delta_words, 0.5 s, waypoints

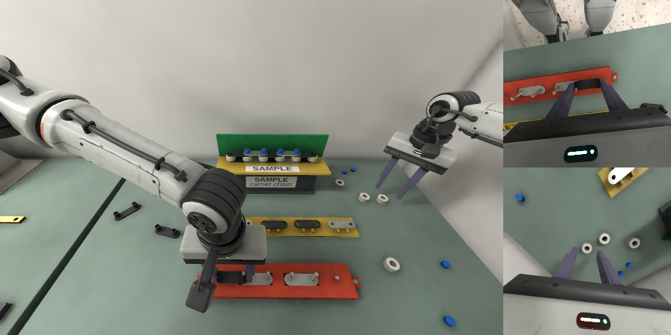R 418 427 370, 0 100 0, -70 0 71, 48. L -42 438 138, 0 100 0, -100 0 1, 63. Base. Camera 485, 0 68 74, 100 0 0

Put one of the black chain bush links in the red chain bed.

R right 0 L down 6 ccw 1 open 10 B500500500
